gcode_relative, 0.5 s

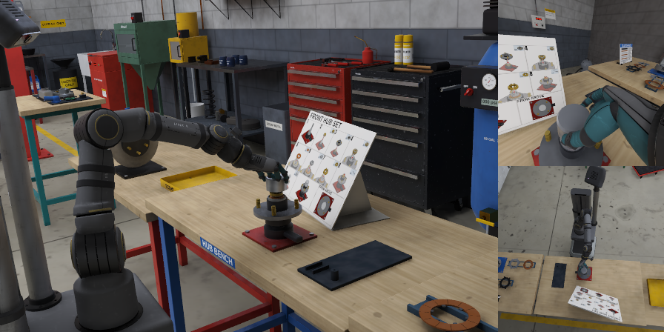R 577 127 170, 52 34 -78, 55 -83 0, 35, tips 13 6 105, 13 70 105, 6 38 53. Base. Camera -144 -1150 639, 43 86 -28, 88 -47 -7

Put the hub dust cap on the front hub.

G91 G1 X0.9 Y-0.4 Z-11.9 A0.0 B0.0 C0.0 S19.7
M100 (thumb) 0.9 -0.7 0.9
